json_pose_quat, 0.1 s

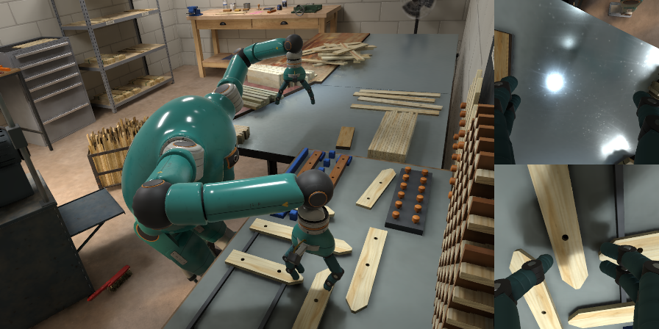R 463 -482 75, -1 1 -100, -92 40 1, 53, tips 0 -36 145, 12 35 147, -12 35 146. L 336 407 145, 0 0 -100, -100 -8 0, 126, tips 0 75 145, 12 -74 147, -12 -74 147. Base. Camera 498 -1038 691, -23 83 -50, 97 21 -9
{"right": {"position": [0.463, -0.482, 0.075], "rotation": [0.003, 0.549, -0.836, -0.005], "gripper": 0.053, "thumb": [0.000, -0.036, 0.145], "index": [0.012, 0.035, 0.147], "middle": [-0.012, 0.035, 0.146]}, "left": {"position": [0.336, 0.407, 0.145], "rotation": [0.000, -0.734, 0.679, 0.000], "gripper": 0.126, "thumb": [0.000, 0.075, 0.145], "index": [0.012, -0.074, 0.147], "middle": [-0.012, -0.074, 0.147]}, "base": [0.000, 0.000, 0.000]}

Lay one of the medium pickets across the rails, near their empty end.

{"right": {"position": [0.467, -0.513, 0.064], "rotation": [0.003, 0.602, -0.798, -0.005], "gripper": 0.054, "middle": [-0.012, 0.034, 0.147]}, "left": {"position": [0.336, 0.407, 0.144]}}
